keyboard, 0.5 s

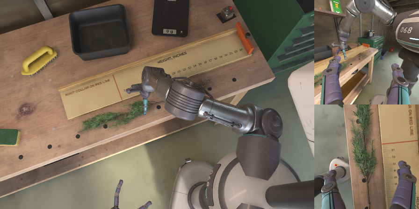R -65 1002 359, -31 94 -11, -34 0 94, 83, tips 0 -58 92, 8 57 93, -8 57 93. L -64 854 23, 57 9 82, 82 6 -57, 83, tips 0 50 96, 8 -49 97, -8 -49 97. Camera 1947, 0 95 32, 100 0 0

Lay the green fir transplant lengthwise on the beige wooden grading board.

R> a6 f26 s5
